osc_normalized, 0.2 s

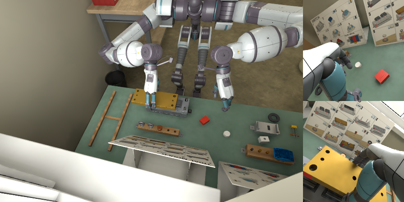R 724 -131 135, 0 1 -100, 100 0 0, 90, tips 22 4 154, 33 115 155, 9 115 155. L 696 213 138, 0 0 -100, -85 -52 0, 41, tips 22 -16 146, 22 -100 148, 8 -54 93. Base. Camera 1256 88 925, -52 -24 -82, -26 96 -11

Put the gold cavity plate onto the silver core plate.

[-0.105, 0.230, -0.013, 0.000, 0.000, 0.000, -0.26, 0.000, 0.000, 0.000, 0.000, 0.000, 0.000, 0.000, 0.000, 0.000, 0.000, 0.000, 0.000, 0.000, 0.000, 0.000, 0.31, 0.000, 0.000, 0.000, 0.000, 0.000, 0.000, 0.000, 0.000, 0.000, 0.000, 0.000, 0.000]
